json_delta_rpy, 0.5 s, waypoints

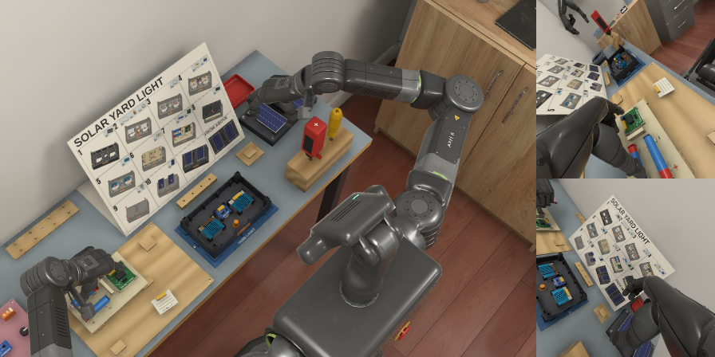R 446 -280 1046, -1 0 -100, 91 42 -1, 66, tips 15 6 124, 24 88 125, 6 88 125, -10 40 66, -21 40 59. L 472 241 889, 4 0 -100, 0 100 0, 69, tips 15 12 123, 16 -102 125, 6 -42 76, -10 -41 66, -21 -40 59. Base. Camera -116 462 2347, 30 -41 -86, -73 -68 6

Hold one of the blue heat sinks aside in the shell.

{"right": {"position": {"x": 0.0, "y": 0.3, "z": 0.1}, "thumb": {"thumb_x": -0.1, "thumb_y": 0.1, "thumb_z": 0.0}, "index": {"index_x": 0.0, "index_y": 0.6, "index_z": 0.0}, "middle": {"middle_x": 0.0, "middle_y": -0.2, "middle_z": 0.0}, "ring": {"ring_x": 0.0, "ring_y": 0.0, "ring_z": -0.6}, "little": {"little_x": 0.3, "little_y": 0.0, "little_z": 0.0}}, "left": {"position": {"x": -12.9, "y": -61.2, "z": 16.1}, "grip": 0.48, "thumb": {"thumb_x": 0.1, "thumb_y": -15.8, "thumb_z": 1.5}, "index": {"index_x": -0.9, "index_y": 18.1, "index_z": -10.4}, "middle": {"middle_x": -0.5, "middle_y": -1.1, "middle_z": -1.8}, "ring": {"ring_x": 0.0, "ring_y": 0.0, "ring_z": 0.2}, "little": {"little_x": 0.4, "little_y": 0.8, "little_z": 0.4}}, "base": {"forward": 0.2, "left": -0.1, "turn_left": 0.0}}
